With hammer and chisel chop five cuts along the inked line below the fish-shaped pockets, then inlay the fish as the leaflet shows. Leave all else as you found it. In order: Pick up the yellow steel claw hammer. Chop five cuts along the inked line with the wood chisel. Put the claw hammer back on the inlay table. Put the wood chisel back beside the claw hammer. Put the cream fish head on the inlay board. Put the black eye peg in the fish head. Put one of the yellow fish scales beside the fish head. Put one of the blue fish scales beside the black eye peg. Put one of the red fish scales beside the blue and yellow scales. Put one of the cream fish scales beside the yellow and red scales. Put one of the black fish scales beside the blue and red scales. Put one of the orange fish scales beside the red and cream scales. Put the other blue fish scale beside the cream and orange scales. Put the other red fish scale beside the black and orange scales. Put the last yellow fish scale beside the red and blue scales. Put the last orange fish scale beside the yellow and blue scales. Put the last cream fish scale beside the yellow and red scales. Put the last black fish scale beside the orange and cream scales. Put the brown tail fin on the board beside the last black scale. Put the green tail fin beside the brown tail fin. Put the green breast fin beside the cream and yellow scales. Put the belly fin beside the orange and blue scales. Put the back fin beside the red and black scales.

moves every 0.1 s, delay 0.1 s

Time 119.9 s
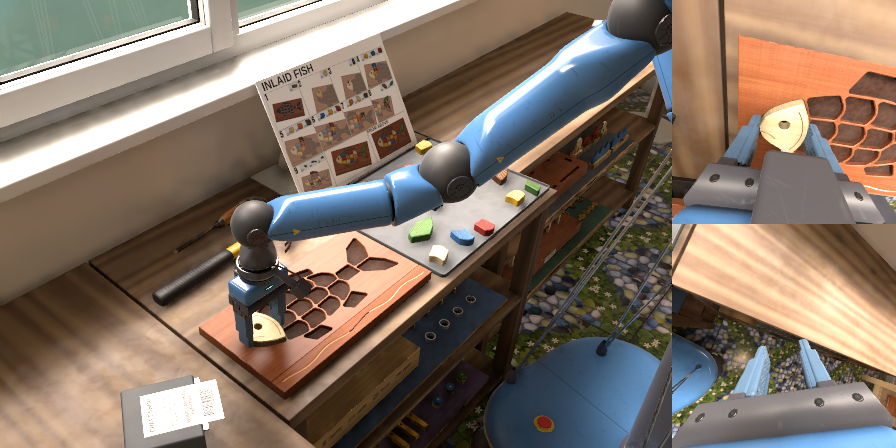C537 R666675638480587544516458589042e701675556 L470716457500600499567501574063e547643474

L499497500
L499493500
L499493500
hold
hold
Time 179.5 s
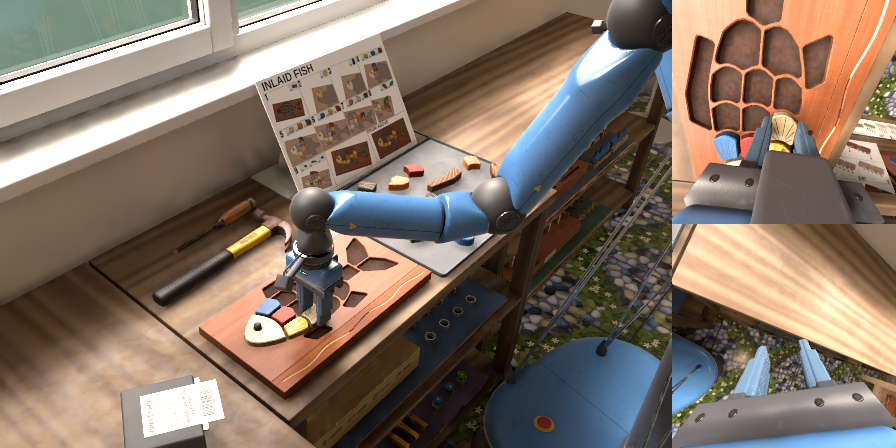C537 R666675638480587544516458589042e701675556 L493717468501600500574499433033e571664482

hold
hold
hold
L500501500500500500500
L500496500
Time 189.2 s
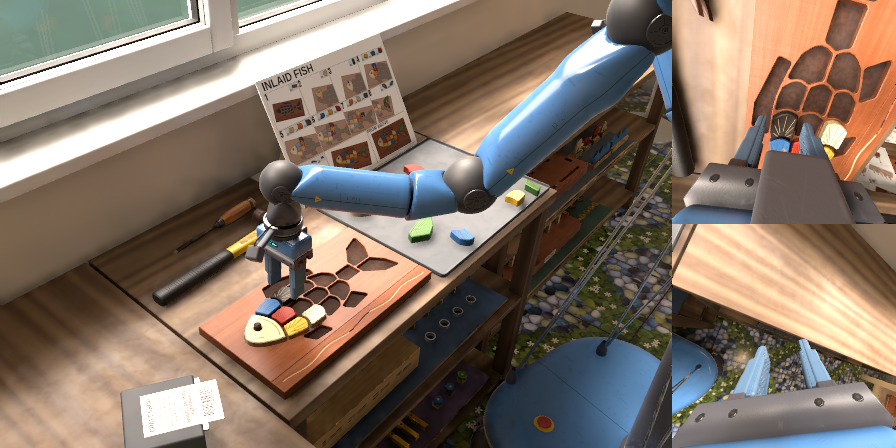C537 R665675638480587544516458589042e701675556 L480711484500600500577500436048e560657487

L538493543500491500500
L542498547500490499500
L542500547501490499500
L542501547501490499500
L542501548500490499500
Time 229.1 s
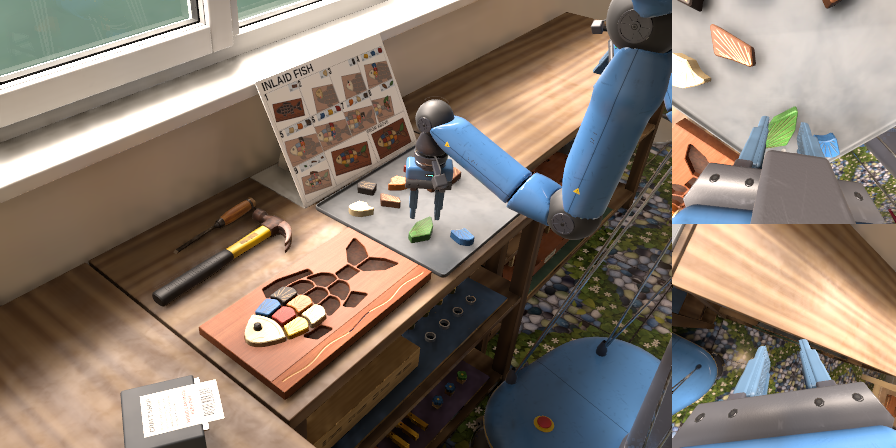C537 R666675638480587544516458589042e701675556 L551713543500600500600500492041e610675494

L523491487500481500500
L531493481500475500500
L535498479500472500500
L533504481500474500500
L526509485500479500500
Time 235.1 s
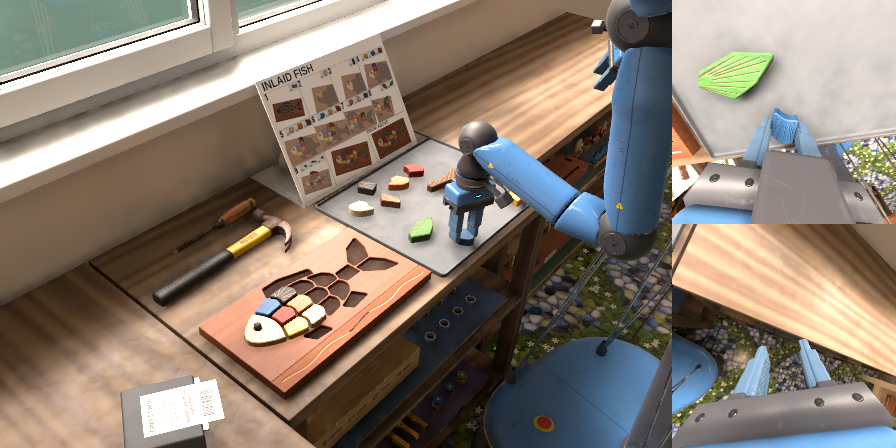C537 R666675638480587544516458589042e701675556 L571718532500600500589500545034e627674478

hold
hold
L500488500500500500494
L498476499500499501500
L490474492501492501500
L480477485502484501500
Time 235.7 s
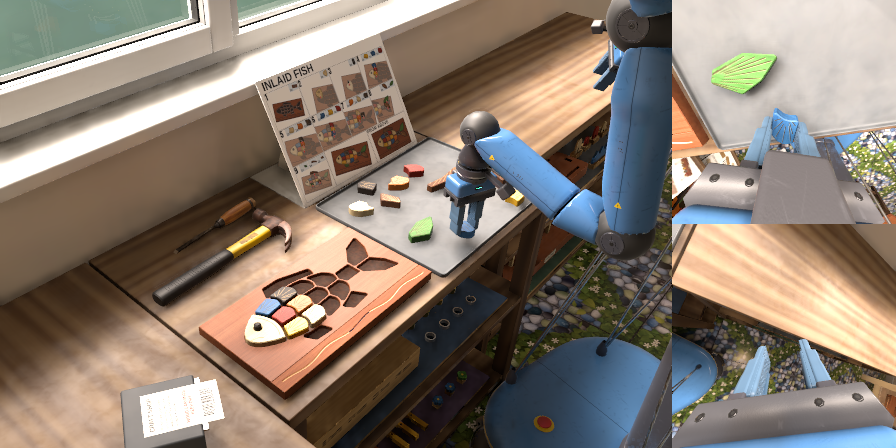C537 R666675638480587544516458589042e701675556 L570712532499600501588500547033e627674478

L470485478502476502500
L463493472501470502500
L460497470500468501500
L460499470500468501500
L461500469500468501500
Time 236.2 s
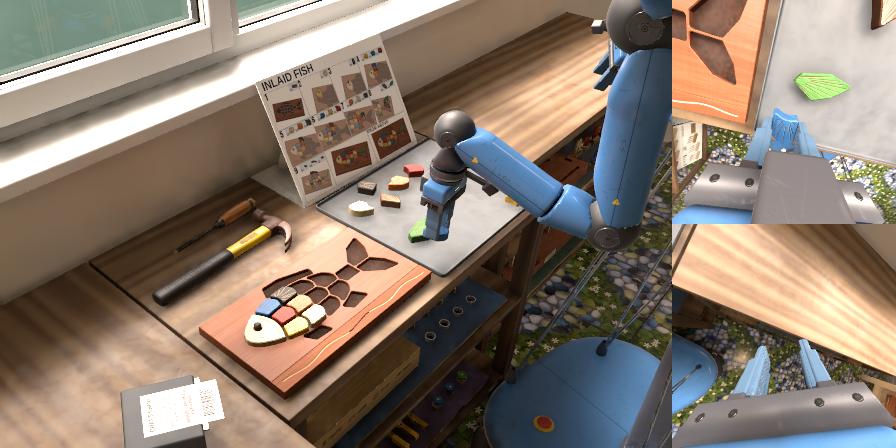C537 R666675638480587544516458589042e701675556 L552706518496600503554500584033e624675485

L461501469500468500500
L461500469500468500500
L461500469500468500500
L460500470500468499500
L461500470499468498500
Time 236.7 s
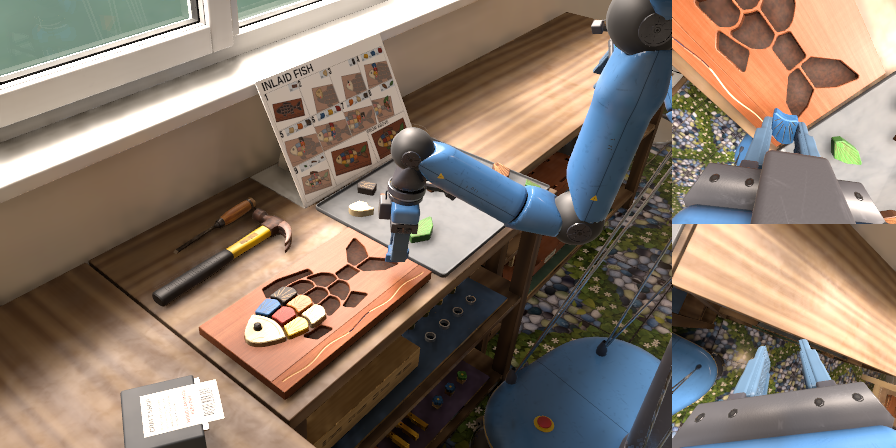C537 R666675638480587544516458589042e701675556 L530706501496600502496498600033e609675490

L461500469499468498500
L461500470500468498500
L461501470500468498500
L462503471500469499500
L467510475500473500500
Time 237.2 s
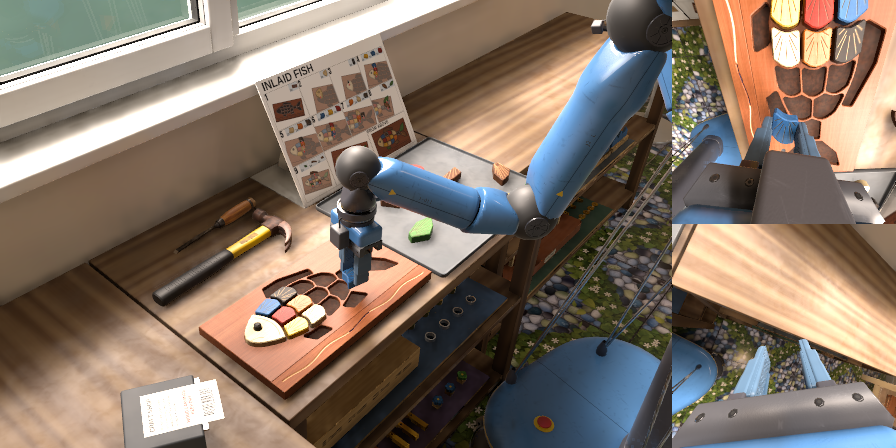C537 R666675638480587544516458589042e701675556 L509707484500600500439500579033e588671488

L475515481499479501500
L486510489499488501500
L496503497
hold
hold
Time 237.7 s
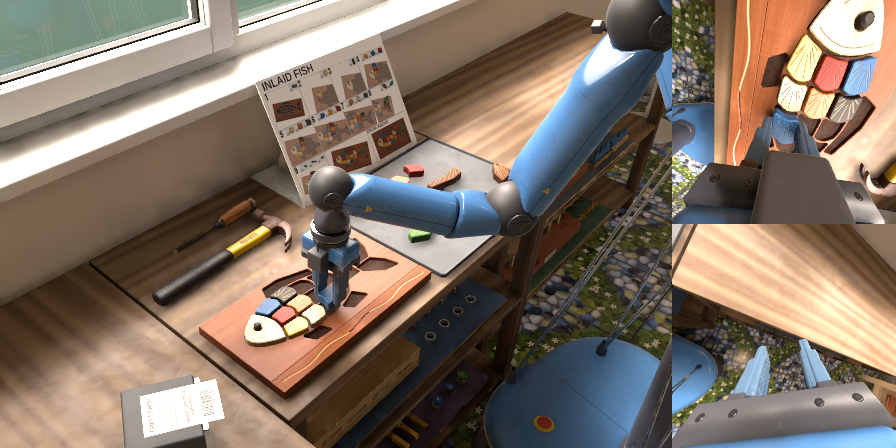C537 R665675638480587544516458589042e701675556 L500711476500600500421500561033e578667485

hold
hold
L500505500
L500509501
L500509501
L500508501
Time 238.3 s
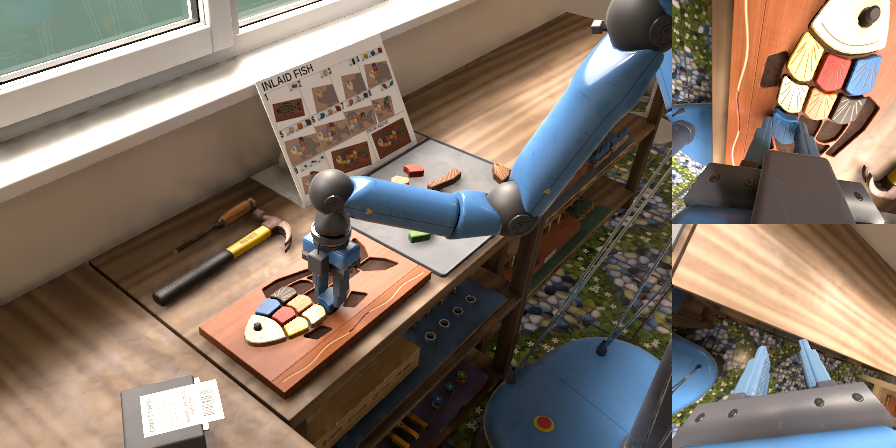C537 R665675638480587544516458589042e701675556 L500713477500600500421500561033e579668485

L500507500
L500505500
L500503500
hold
hold
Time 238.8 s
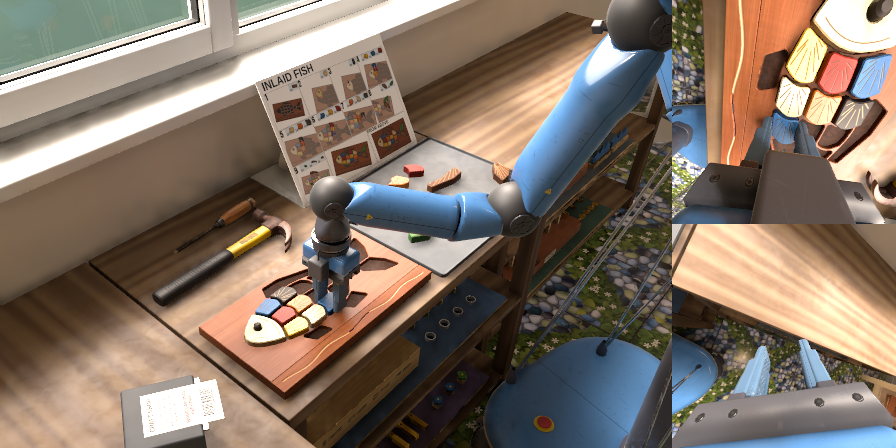C537 R666675638480587544516458589042e701675556 L500716477500600500421500561033e579668485

L500501500500500500510
L500501500500500500506
hold
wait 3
L500496500
L500489500
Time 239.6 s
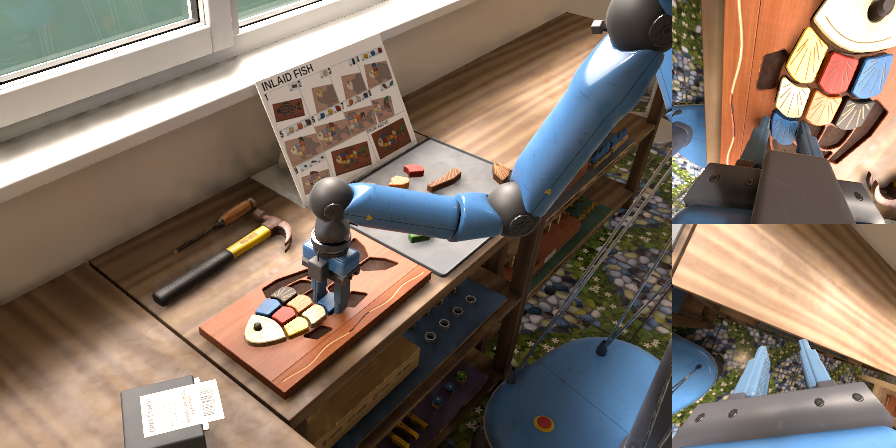C537 R665675638480587544516458589042e701675556 L500717477500600500421500561039e579668485

L500488500
hold
hold
hold
L505489511500503500508
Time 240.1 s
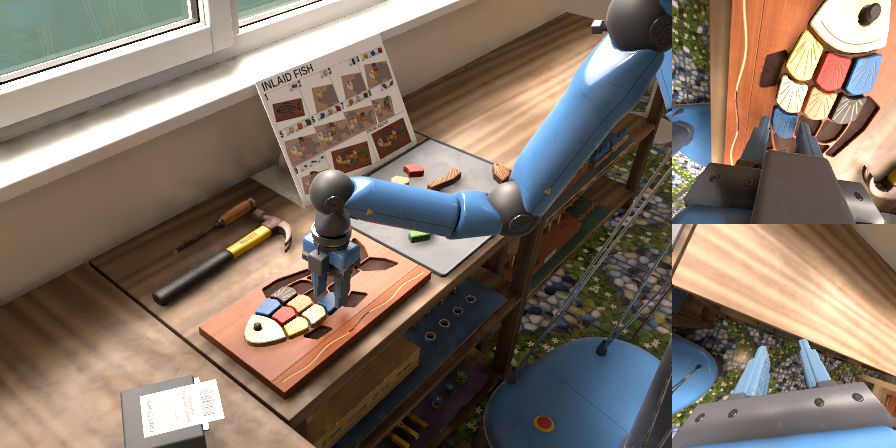C537 R666675638480587544516458589042e701675556 L500713477500600500421500561039e579668485

L510479524500505500500
L516483539500507500500
L522492550500509499500
L524498555500511499500
L523500556501511500500
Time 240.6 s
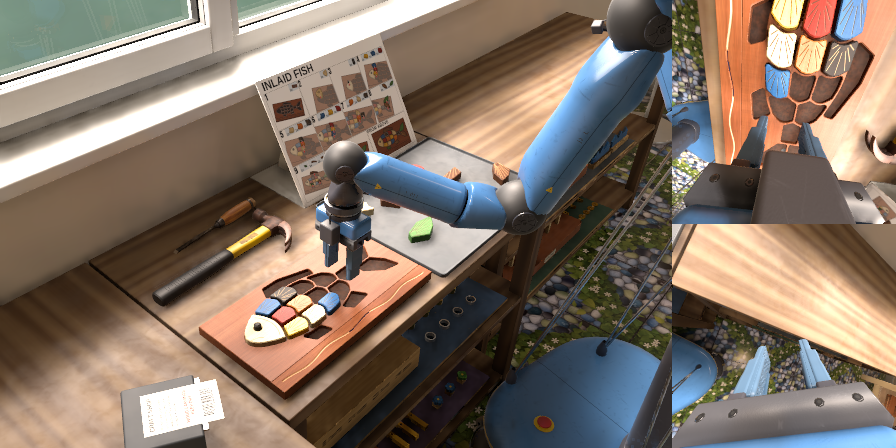C537 R666675638480587544516458589042e701675556 L507707493500600500428500569047e584670490

L524500555501510500500
L524500555500510499500
L524500556500510499500
L524500556501511500500
L523500556501511500500
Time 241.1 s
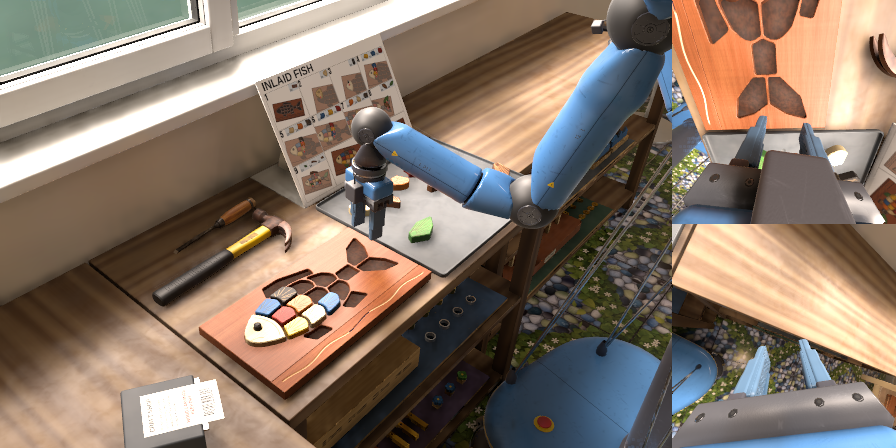C537 R666675638480587544516458589042e701675556 L519707524500600499443501582047e591672498

L523500556501510499500
L523500556501510499500
L524501556501511500500
L523500556501511500500
L523500556500510500500
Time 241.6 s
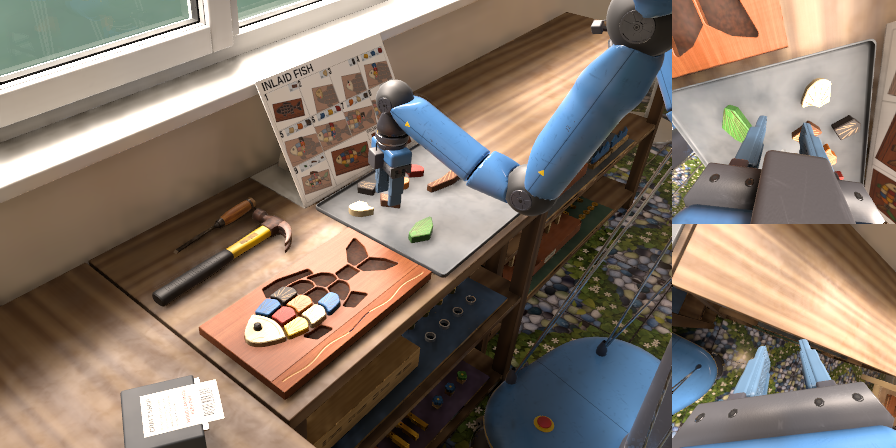C537 R665675638480587544516458589042e701675556 L532707555500600500461500592047e592670507

L524500556500510500500
L524500556501511499500
L523501556501511499500
L522505554501510500500
L518513544501508500500
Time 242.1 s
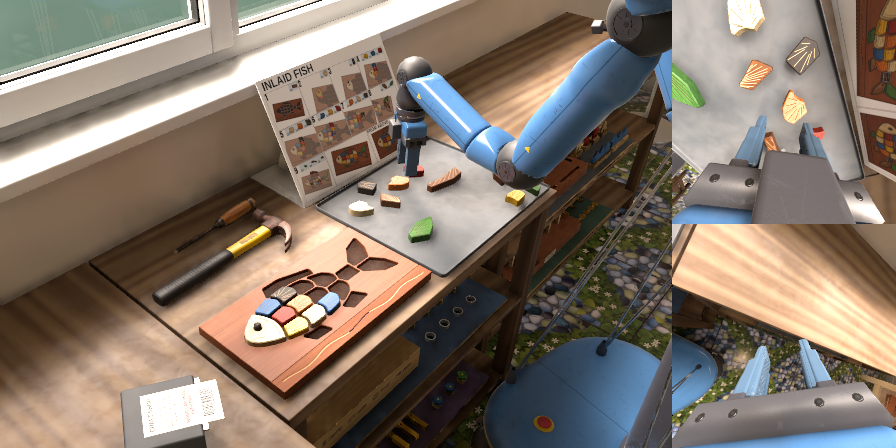C537 R666675638480587544516458589042e701675556 L545707585500600499480501598047e591665523

L513519531501506500500
L507513516
hold
L499500500
hold
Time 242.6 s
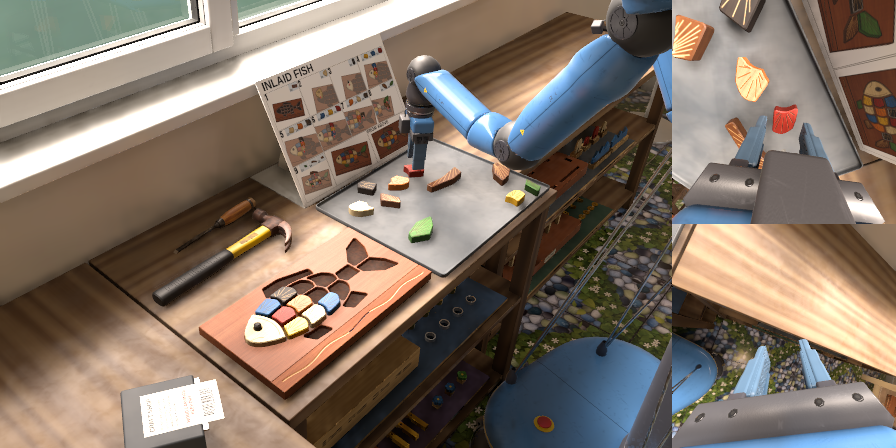C537 R666675638480587544516458589042e701675556 L551713600500600500489500599047e591661531

hold
hold
L500506501500497500500
L501512501500494500500
L501512501500495500500
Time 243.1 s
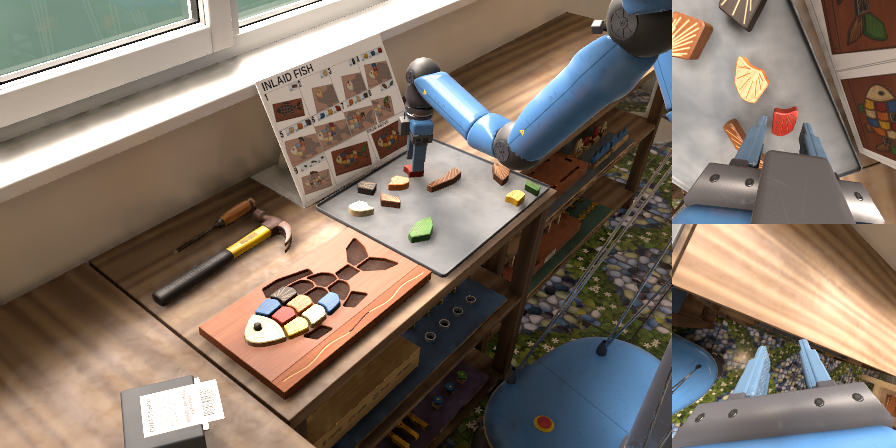C537 R666675638480587544516458589042e701675556 L551715600500600500486500599047e591661531

L500510500
hold
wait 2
L500500500500500500494
hold
hold
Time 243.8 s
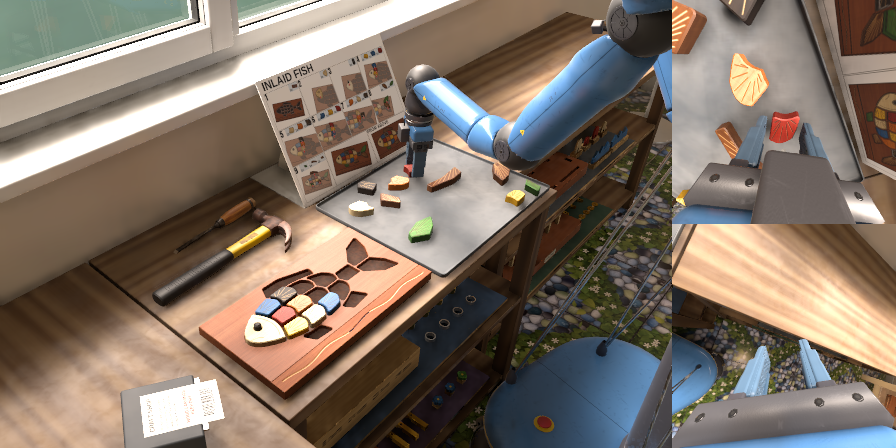C537 R666675638480587544516458589042e701675556 L551719600500600500483500598047e591661531

hold
L501500500500500500494
hold
L500500499500500500494
hold
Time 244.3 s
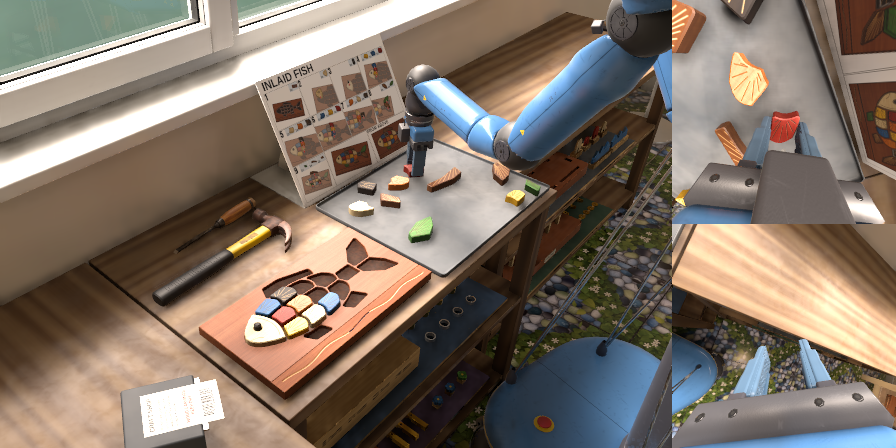C537 R666675638480587544516458589042e701675556 L551719600500600500483500598034e591661531

hold
hold
L500499500500500500494
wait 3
L500488500
L499476498
L493473488500498500500
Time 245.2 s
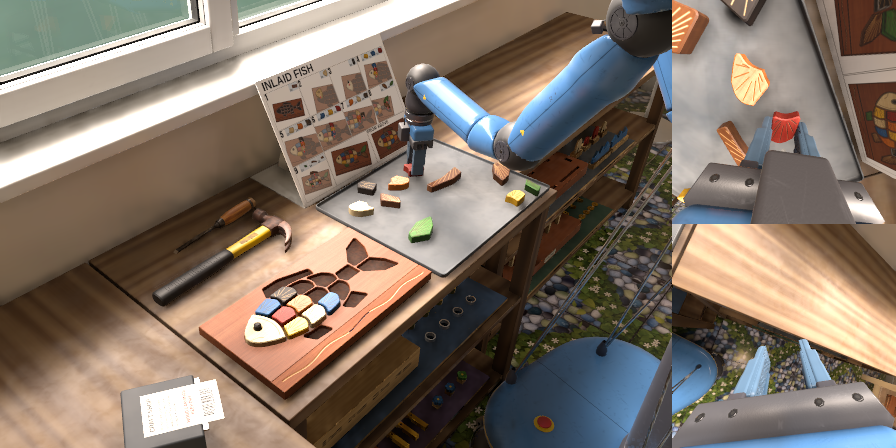C537 R665675638480587544516458589042e701675556 L551717600500600500483500598033e591661531

L485476475500496500500
L477485461500494500500
L470493450499493500500
L467498445499492499500
L467500445499491500500
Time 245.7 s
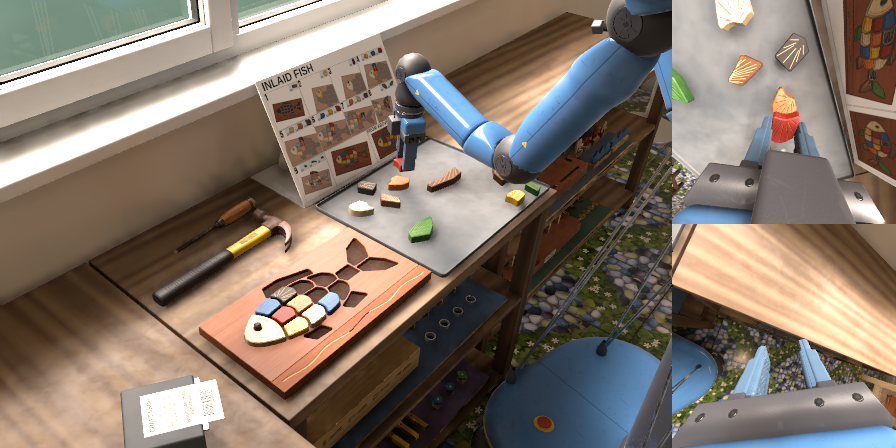C537 R666675638480587544516458589042e701675556 L541706583500600500474500597033e589665522

L468501446499491500500
L467500445499492500500
L467500445500492500500
L467500445500491501500
L467501445499491501500
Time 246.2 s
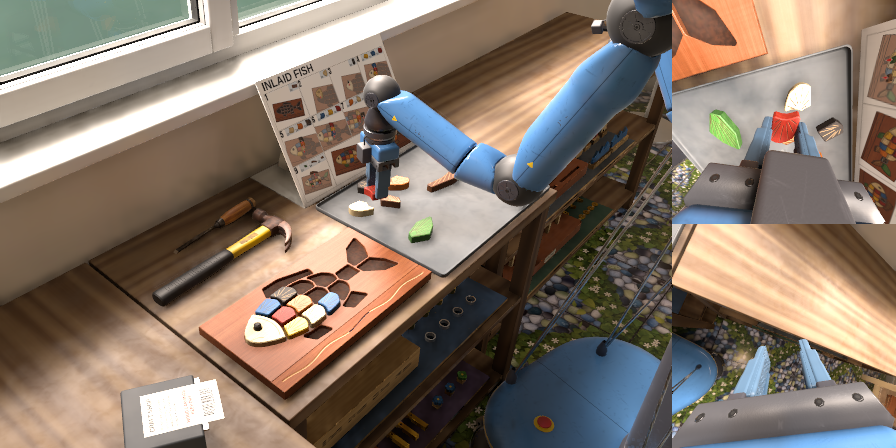C537 R666675638480587544516458589042e701675556 L523706553501600501459500591033e586668509

L467500445499491500500
L467500445499492500500
L467500446499492500500
L466500446500491501500
L467500445500491501500
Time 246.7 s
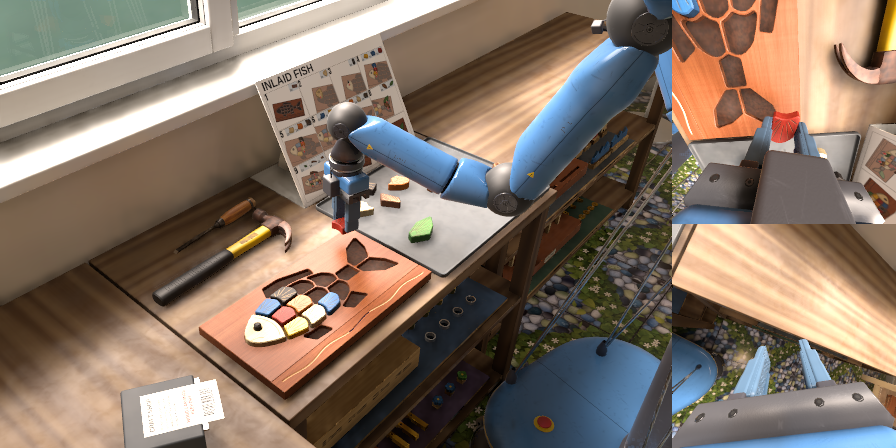C537 R666675638480587544516458589042e701675556 L506706523501600500444500583033e579667500

L467500445499492500500
L468503448499492500500
L473510456499493501500
L480516467500495501500
L489511482
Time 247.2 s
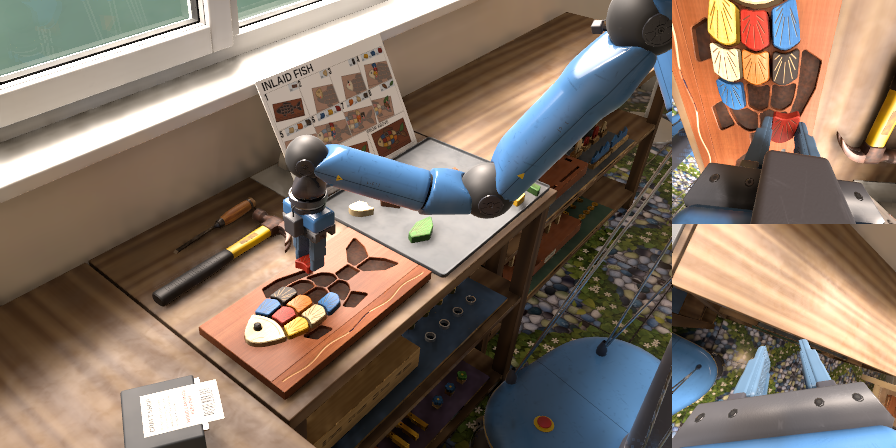C537 R665675638480587544516458589042e701675556 L489708494501600500432500574033e567662491

L496503495
hold
hold
hold
hold
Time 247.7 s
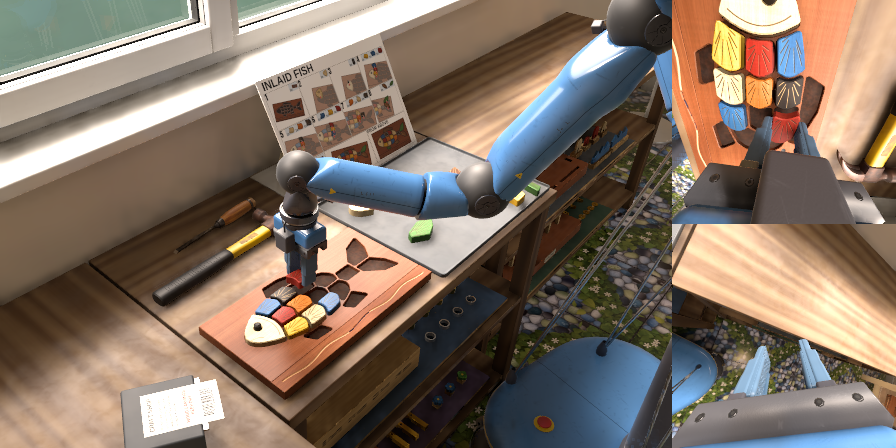C537 R666675638480587544516458589042e701675556 L486711489500600500431500572033e566661489

L500504501499498500500
L500508502499497500500
L500509501
L500508500
L500507500
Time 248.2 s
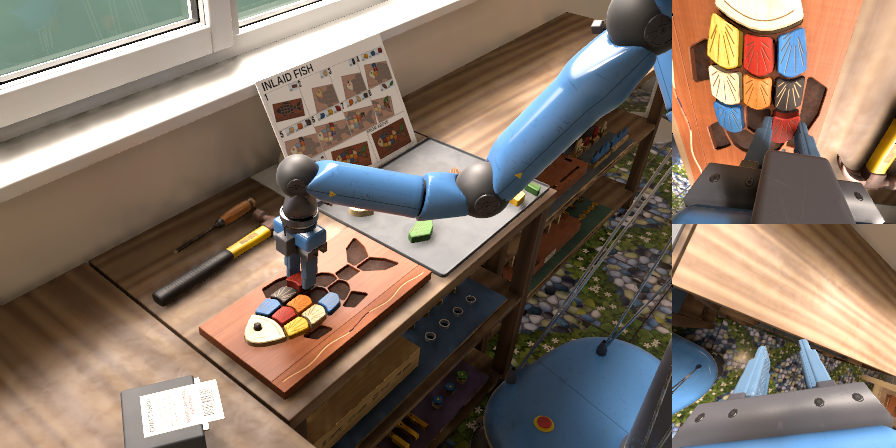C537 R666675638480587544516458589042e701675556 L486714490500600500429501570033e566661490

L500506500
L500506500
hold
hold
hold
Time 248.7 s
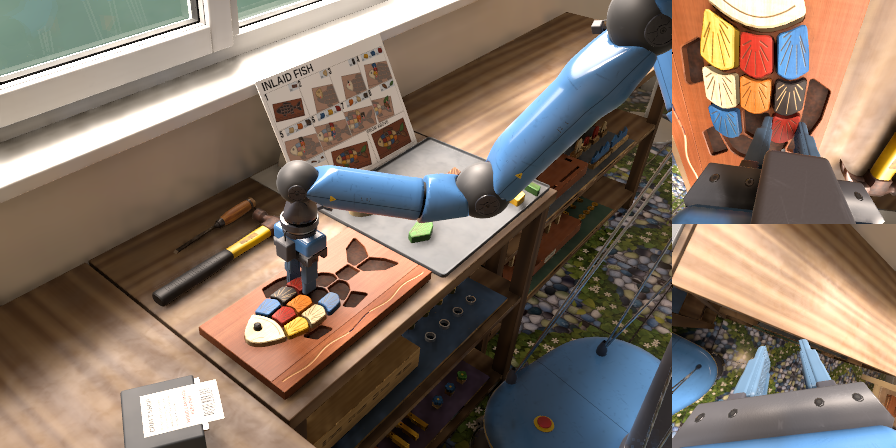C537 R665675638480587544516458589042e701675556 L486717490501600499429501570033e566661490

L500500500500500500510
L500500500500500500506
hold
hold
L500499500
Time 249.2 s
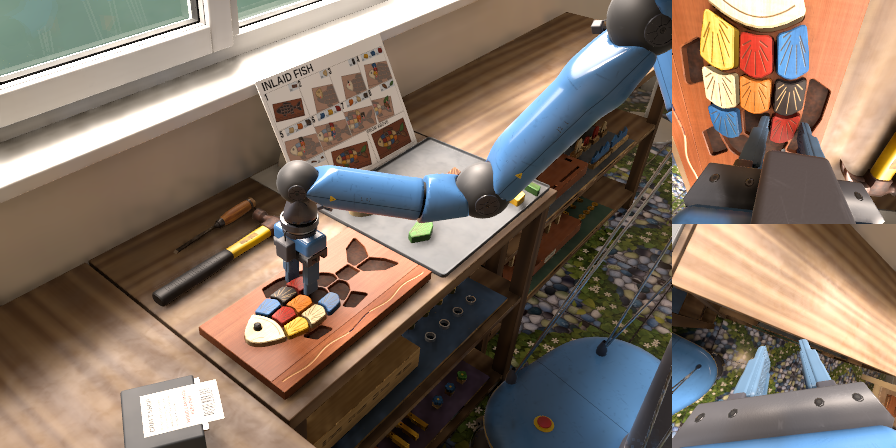C537 R665675638480587544516458589042e701675556 L486717490500600499429501570043e566661490

L500493500
L500488500
L500491500
hold
L500499500
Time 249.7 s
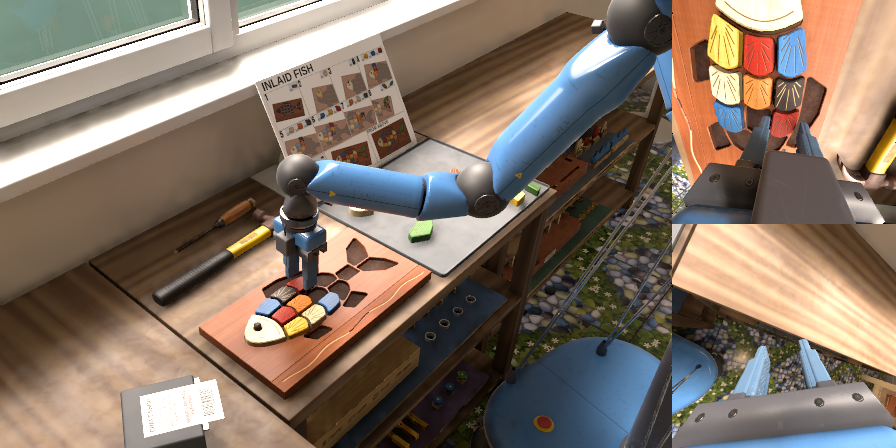C537 R666675638480587544516458589042e701675556 L486714490500600499429501570039e566661490

hold
L502498501500500500516
L510489506500503500500
L521481514500508500500
L535484523500513500500
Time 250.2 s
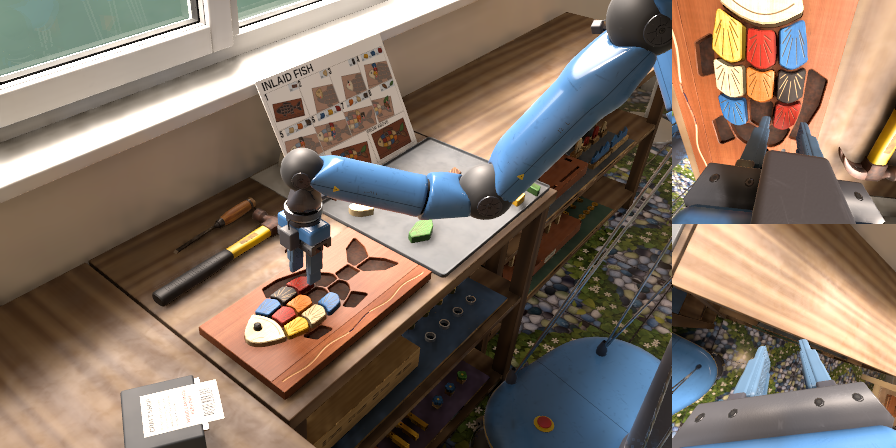C537 R665675638480587544516458589042e701675556 L489710492500600499432500573045e567662490

L546492529500516500500
L550497532500518500500
L551499533500518499500
L551500533501518500500
L550501533501518502500
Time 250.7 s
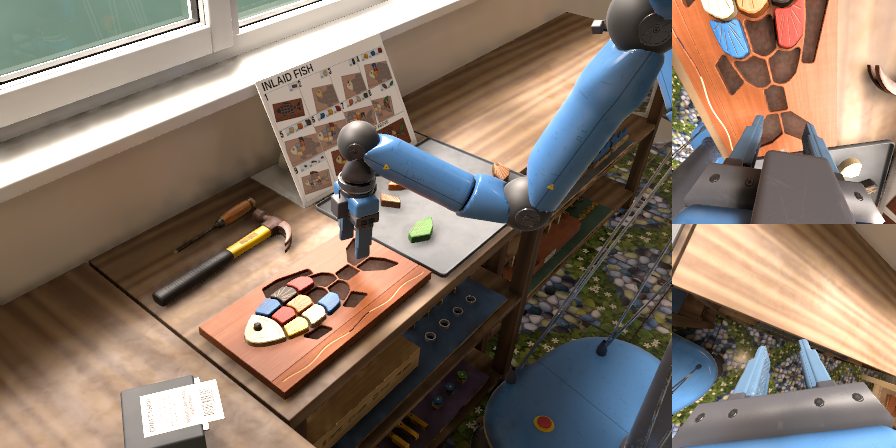C537 R666675638480587544516458589042e701675556 L514706509499600499457500590055e587671494

L551501533501519502500
L551500533501519501500
L551500534501518500500
L550501534501518500500
L551501533501519500500
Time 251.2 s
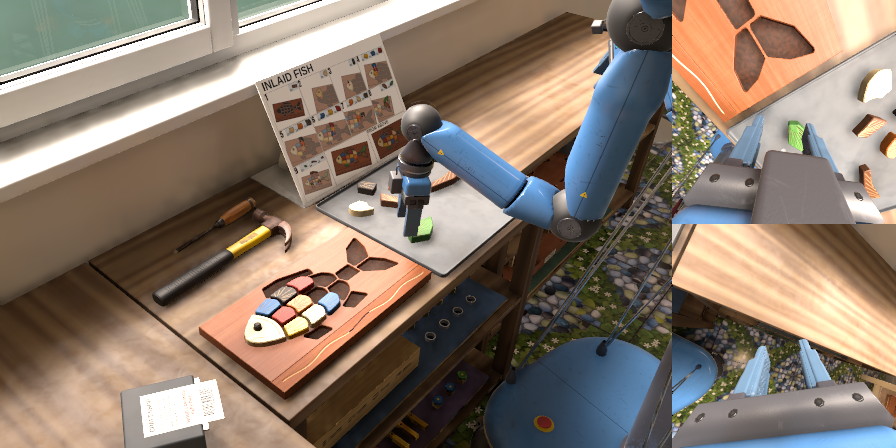C537 R666675638480587544516458589042e701675556 L542706527496600501491498600055e609675492

L551500533501518500500
L551500533501518499500
L551501533500519499500
L551501534500519499500
L551500534501518498500
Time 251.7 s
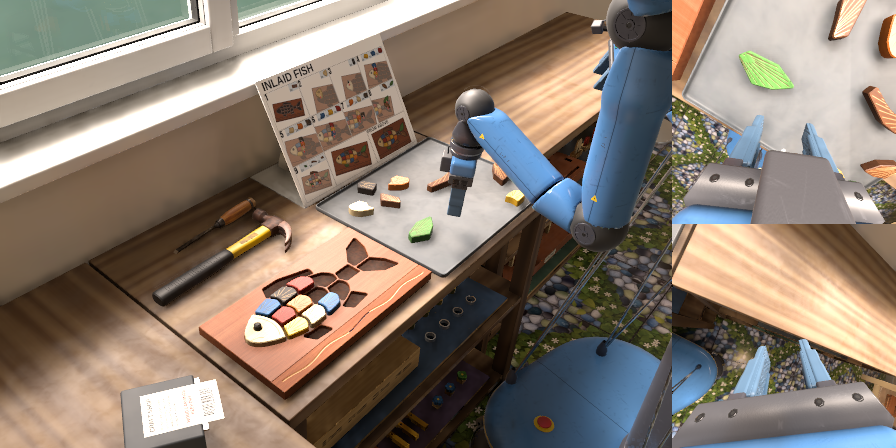C537 R666675638480587544516458589042e701675556 L569707546496600503527499596055e618675486

L551500533501518498500
L552501533501518499500
L552503533500518499500
L550505532499518498500
L540513526498515498500
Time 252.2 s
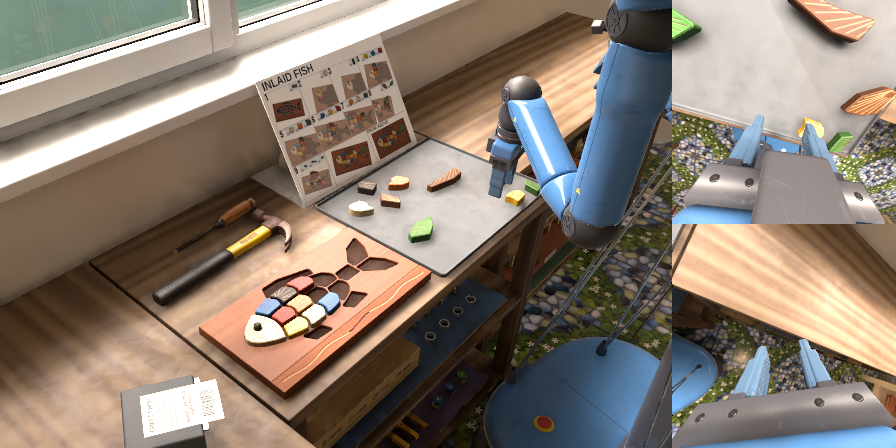C537 R666675638480587544516458589042e701675556 L597707564498600503557498582055e616675488

L528519518497510499500
L515514509498505499500
hold
hold
hold
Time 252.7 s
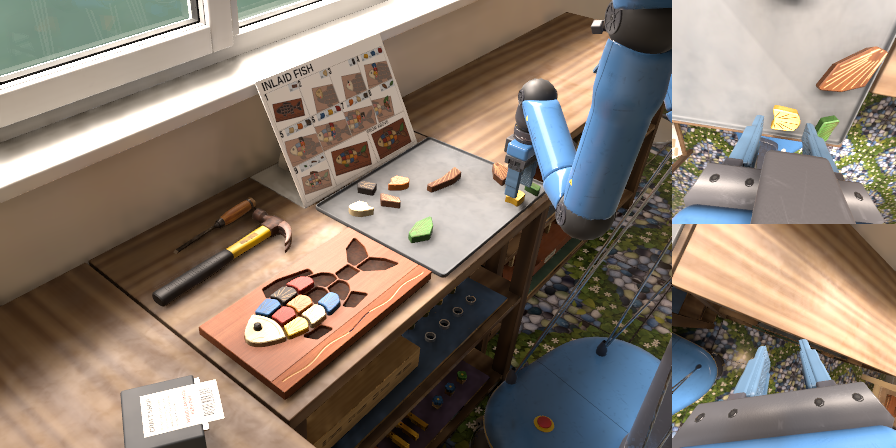C537 R666675638480587544516458589042e701675556 L607713570500600500567500574055e615675494

L500506502
L501511504500500499500
L501511503
L500509501
hold
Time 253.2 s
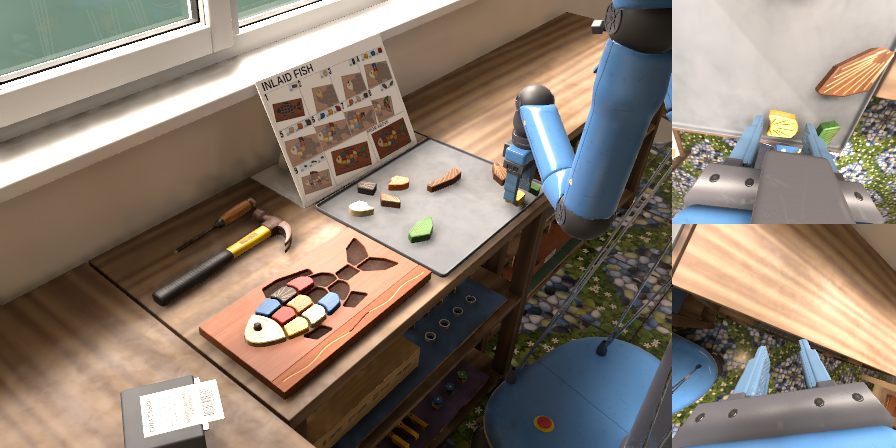C537 R666675638480587544516458589042e701675556 L608717572501600500567500574055e615675494

L500501499
hold
L500500500
L500500500500500500494
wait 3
L500500500500500500494
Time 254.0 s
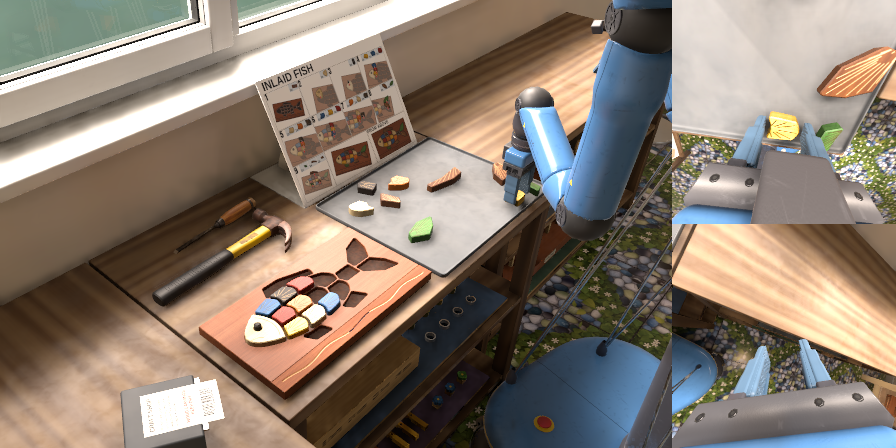C537 R666675638480587544516458589042e701675556 L607718571501600500567500574049e615675493

hold
L500499500500500500494
hold
L500500500500500500494
hold
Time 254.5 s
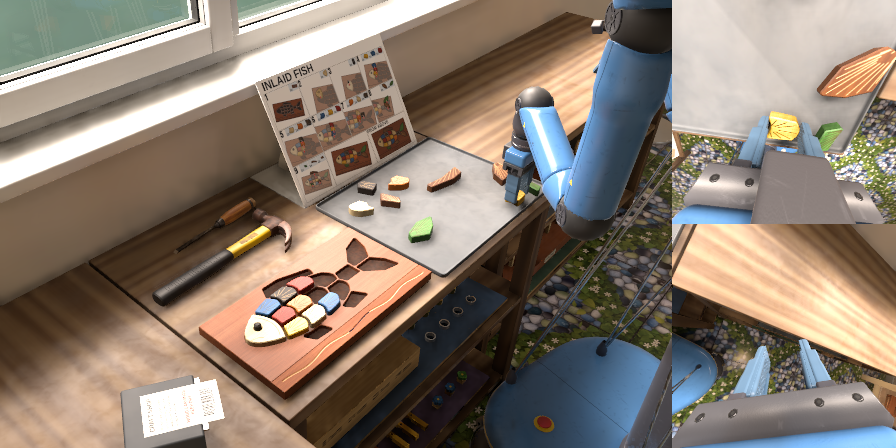C537 R666675638480587544516458589042e701675556 L607718571501600500567500574042e615675493

hold
hold
L500487500
L498476499501500500500
L488474492502500501500
L476477483504500501500
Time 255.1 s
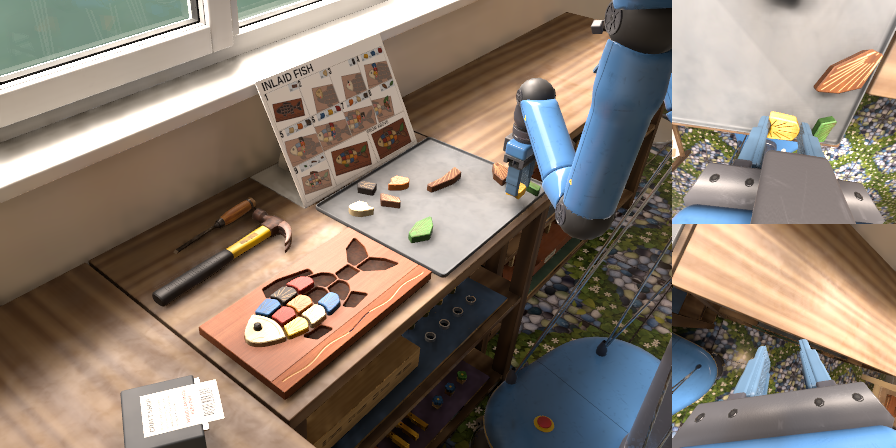C537 R666675638480587544516458589042e701675556 L606712571501600501567499574042e615675494

L463486472503500501500
L453494465
L448498462500499502500
L448500461
L448501461499500502500
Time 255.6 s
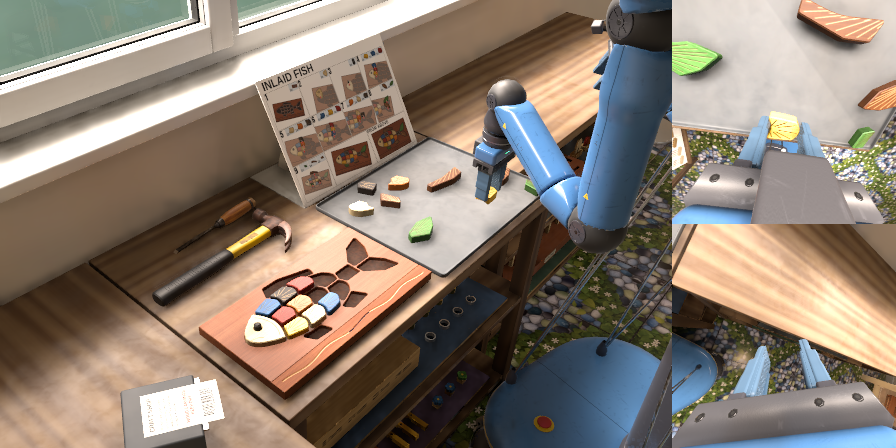C537 R665675638480587544516458589042e701675556 L583706554499600505567496574042e617675484

L448500461498500503500
L448500460
L448501460498500502500
L448501461498500502500
L447500461498500502500
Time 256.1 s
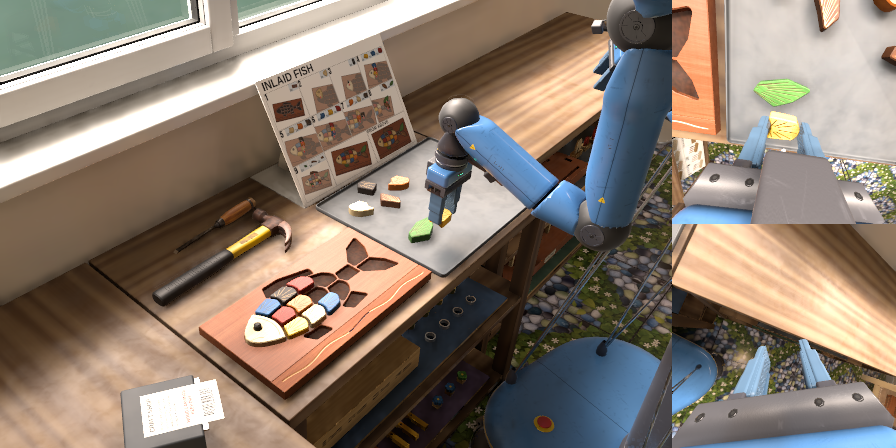C537 R666675638480587544516458589042e701675556 L555706532497600504567499574042e620675486

L448500461
L448500461498499501500
L448500461497499500500
L448500460497500499500
L448500460498500498500
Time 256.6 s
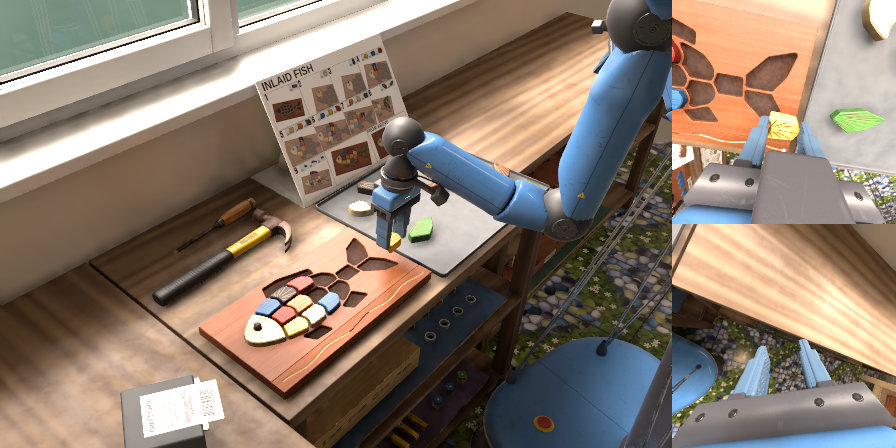C537 R666675638480587544516458589042e701675556 L527706510497600501567501574042e605675492

L449500461499500497500
L449500462499500498500
L450502463
L457509468
L468514476
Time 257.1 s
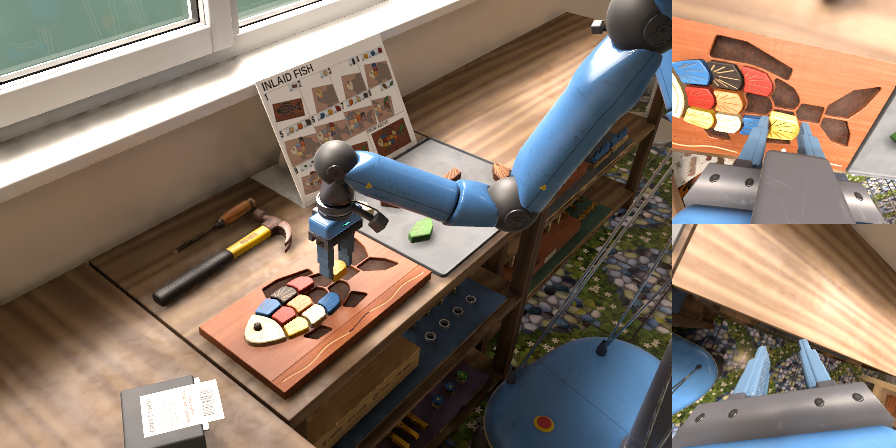C537 R665675638480587544516458589042e701675556 L500707489501600500567499574042e580668490

L482510487
hold
L499500500
L500500500
L500501500
